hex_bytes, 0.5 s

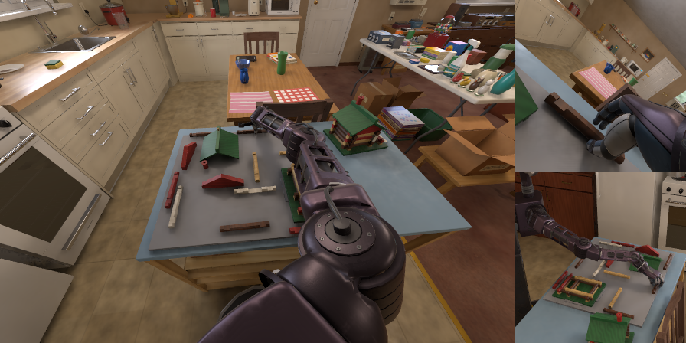R -9 506 707, -1 98 21, -7 -21 97, 24, tips 12 21 105, 20 57 106, 5 58 105, -9 33 55, -18 33 49. Base. Head -45 49. Camera 1356, 0 76 65, 100 0 0

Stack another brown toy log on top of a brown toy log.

8007FD80A800800800D8B8018408008007A78008007BF7FF8008008008057FB811800800800800800
